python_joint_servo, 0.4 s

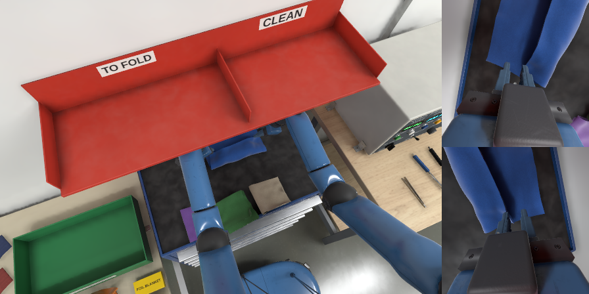R joints -5 43 62 20 -88 -79, 723 -82 49, 24 36 -90, 97 -11 22, 24. L joints -2 40 68 18 -91 -74, 713 128 50, 27 -32 -91, -95 -24 -20, 24. Torso joints 740. Base. Camera 249 197 991, 43 -11 -90, -29 -96 -2
right.servo_j([-0.089, 0.749, 1.083, 0.348, -1.537, -1.377])
right.gripper.move(0.024)
left.servo_j([-0.027, 0.693, 1.195, 0.321, -1.592, -1.285])
left.gripper.move(0.024)
torso.move(0.740)
base.move(0.000, 0.000, 0.000)

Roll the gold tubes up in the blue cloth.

right.servo_j([-0.103, 0.698, 1.155, 0.297, -1.417, -1.157])
left.servo_j([-0.053, 0.647, 1.257, 0.251, -1.469, -1.050])
